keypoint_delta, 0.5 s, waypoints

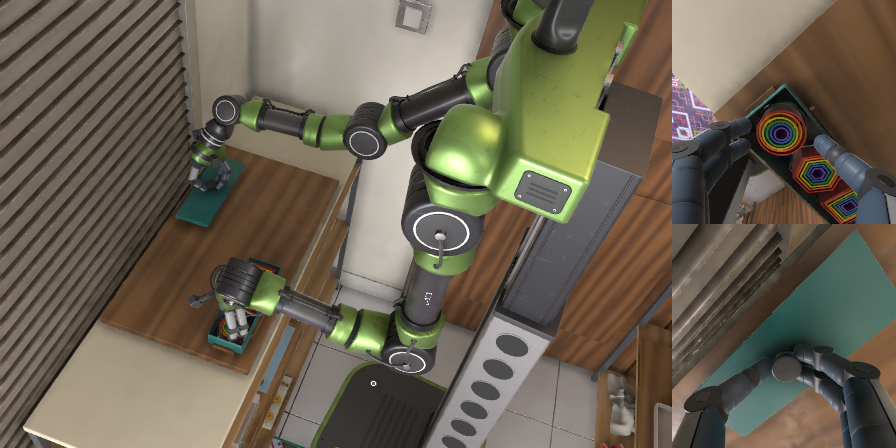R -196 1253 1203, 2 100 2, 83 -3 56, 18, tips 0 -18 144, 12 18 146, -12 17 146. L -103 1238 786, 1 100 -2, -44 2 90, 62, tips 0 39 145, 12 -40 146, -12 -41 147. Base. Camera 2162, 8 75 66, 99 -11 0

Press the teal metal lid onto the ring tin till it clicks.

R531468419514500508488501491t500519492i500484494m500483494 L382464486509498501488500502t500500500i500502500m500501500 B500500500
